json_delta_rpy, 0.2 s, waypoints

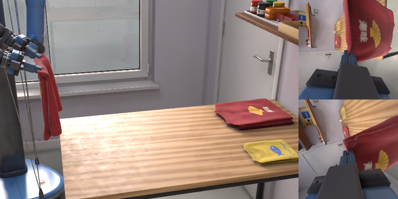R 618 98 371, 23 90 -37, -9 -36 -93, 6. L 434 133 370, 55 67 -50, -27 -42 -87, 6. Base. Camera 2327 -202 944, -83 40 -39, 43 90 1

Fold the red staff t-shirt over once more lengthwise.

{"right": {"position": {"x": 0.2, "y": 0.0, "z": 0.2}, "rotation": {"roll": 0.1, "pitch": 0.0, "yaw": -0.1}, "grip": 0.05}, "left": {"position": {"x": -0.4, "y": -0.2, "z": 0.3}, "rotation": {"roll": 0.1, "pitch": 0.0, "yaw": 0.0}, "grip": 0.05}, "base": {"forward": 0.0, "left": 0.1, "turn_left": 0.0}}
